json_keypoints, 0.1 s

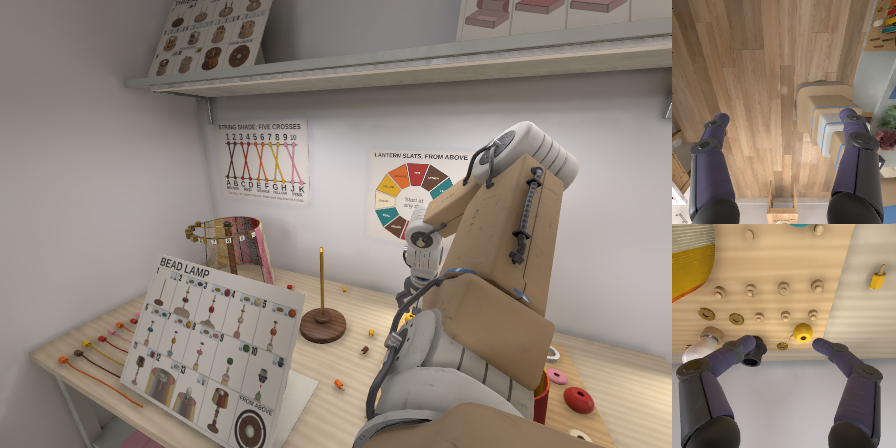R 57 -724 87, -5 -36 -93, 99 -14 0, 65, tips 0 -41 141, 0 41 141. L 434 362 254, 0 0 -100, 0 -100 0, 126, tips 0 75 146, 0 -74 147. Base. Head -69 19. Camera 59 -88 550, 34 -88 -33, -93 -36 0
{"right": {"points": [62.8, -681.0, 199.2, 15.0, -718.5, 87.3, 99.1, -730.5, 87.6], "thumb": [0.0, -40.9, 140.6], "index": [0.0, 40.7, 141.1]}, "left": {"points": [434.3, 362.2, 374.4, 433.9, 289.2, 254.4, 433.9, 435.3, 254.4], "thumb": [0.0, 74.6, 146.0], "index": [0.0, -74.1, 146.5]}, "base": [0.0, 0.0, 0.000], "head": [-1.199, 0.330]}

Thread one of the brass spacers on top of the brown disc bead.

{"right": {"points": [23.9, -695.4, 185.4, -31.8, -721.9, 74.1, 47.4, -751.7, 73.7], "thumb": [0.0, -40.7, 140.4], "index": [0.0, 40.3, 141.0]}, "left": {"points": [434.3, 362.2, 374.4, 433.9, 289.3, 254.3, 433.9, 435.4, 254.5]}, "head": [-1.200, 0.333]}
